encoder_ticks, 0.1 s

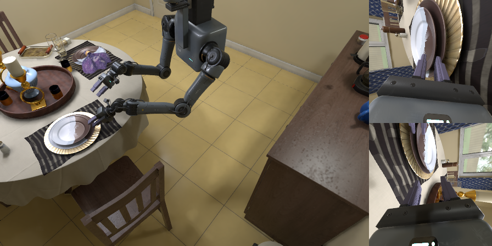R joints 13 -4 0 110 -16 -55 95, 652 -165 888, 90 20 -38, 37 8 93, 50. L joints 40 3 -34 69 -9 -43 119, 756 -1 816, 81 -29 -51, -48 18 -86, 23. Torso joints 281. Base. Camera 808 1094 1897, -35 -55 -75, -83 55 -1
2192,1999,2047,3296,1872,1425,3126,50,2505,2079,1661,2832,1943,1558,3400,23,281,0,0,2048

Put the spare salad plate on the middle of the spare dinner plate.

2191,1999,2046,3297,1873,1425,3125,50,2463,2109,1676,2949,1923,1496,3414,23,281,0,0,2048
